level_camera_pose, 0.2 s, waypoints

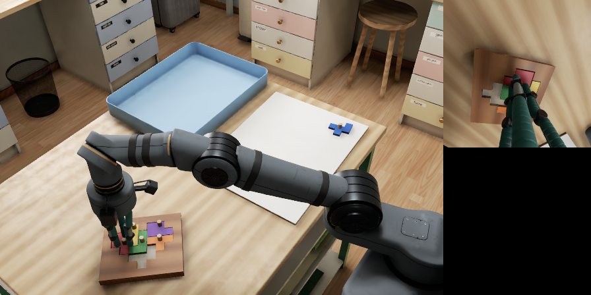R -283 918 662, -4 100 0, -88 -4 47, 21. Camera 957, -3 68 73, 100 5 0
R429729415496600500412496547021

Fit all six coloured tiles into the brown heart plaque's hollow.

R430725416495600500412495548027
